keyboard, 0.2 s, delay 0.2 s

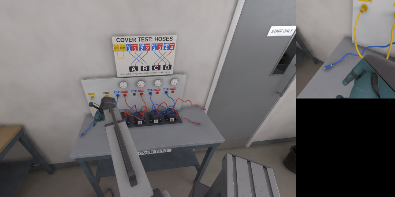R -370 664 640, -44 78 -45, -28 36 89, 8, tips 15 28 122, 15 67 123, 6 36 87, -9 31 79, -19 32 71. Base. Head -64 35. Camera 1696, 0 58 82, 100 0 0

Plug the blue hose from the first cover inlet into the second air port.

> a19 f27 s14 i2 q11 j5
